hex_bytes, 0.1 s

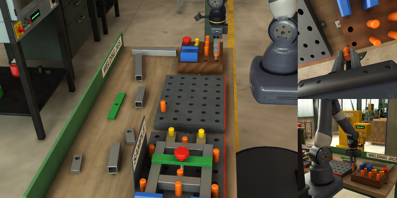R 246 717 1487, 0 100 0, 17 0 99, 18. Base. Camera 842, -3 54 84, 100 6 0

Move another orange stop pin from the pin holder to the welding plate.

8446DD7F1800800800EB4800800800
